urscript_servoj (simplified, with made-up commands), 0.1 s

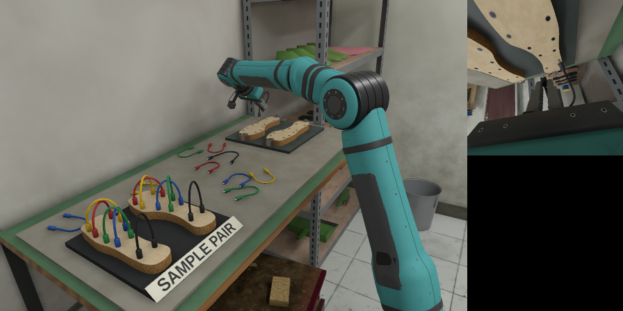R joints 24 19 76 -44 77 84, 758 -474 119, -13 -69 -71, 98 -19 -1, 10. Camera 47 670 490, 56 -73 -39, -81 -58 -6
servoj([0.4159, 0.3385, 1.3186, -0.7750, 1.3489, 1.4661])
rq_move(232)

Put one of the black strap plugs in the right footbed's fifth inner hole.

servoj([0.4794, 0.3783, 1.2928, -0.8046, 1.3019, 1.4496])
rq_move(255)
